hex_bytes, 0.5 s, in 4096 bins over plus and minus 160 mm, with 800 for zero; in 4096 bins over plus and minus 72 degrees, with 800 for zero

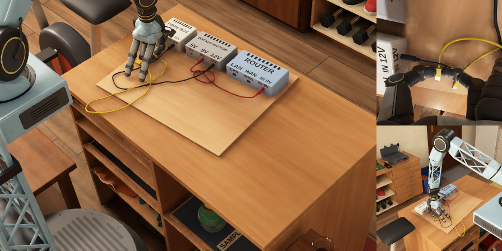R -230 1358 1638, 2 100 3, -53 4 -85, 9, tips 0 -18 158, 30 125 157, 0 14 160, -30 124 157. Camera 1380, -6 72 69, 100 8 0

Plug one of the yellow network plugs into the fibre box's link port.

800800800800800800FFF80088C7A48007A784C80071A7668007A784C
